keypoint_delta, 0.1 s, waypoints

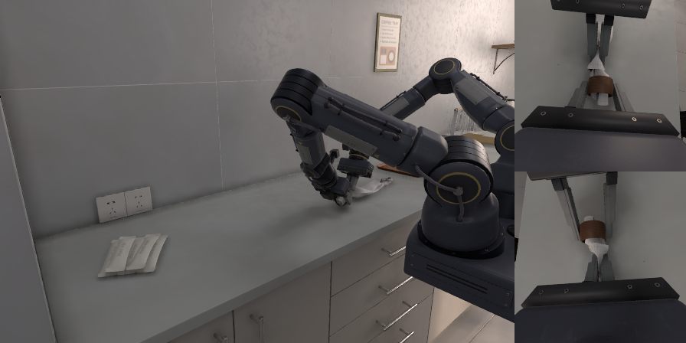R 301 396 1098, -34 87 -36, -73 0 69, 5. L 269 396 1052, 49 70 52, 72 0 -69, 45. Base. Camera 430, -1 27 96, 100 3 0

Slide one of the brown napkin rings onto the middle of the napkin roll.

R500501500496499503503499496 L499509498503486515517486501 B500500500
